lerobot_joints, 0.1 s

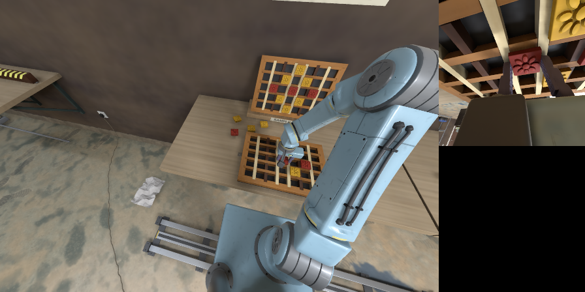R joints 12 31 16 130 -30 26 18, 443 4 41, -1 -2 -100, -1 -100 2, 43. Torso joints 529. Base. Camera 11 202 656, 57 14 -81, 24 -97 0
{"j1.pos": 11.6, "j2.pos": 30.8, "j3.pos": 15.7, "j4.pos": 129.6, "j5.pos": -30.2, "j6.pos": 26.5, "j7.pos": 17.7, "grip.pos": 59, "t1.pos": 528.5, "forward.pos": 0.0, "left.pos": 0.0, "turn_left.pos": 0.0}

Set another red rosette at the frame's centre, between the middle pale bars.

{"j1.pos": 12.1, "j2.pos": 30.9, "j3.pos": 16.1, "j4.pos": 129.5, "j5.pos": -30.0, "j6.pos": 26.5, "j7.pos": 17.4, "grip.pos": 47, "t1.pos": 528.5, "forward.pos": 0.0, "left.pos": -0.1, "turn_left.pos": 0.0}
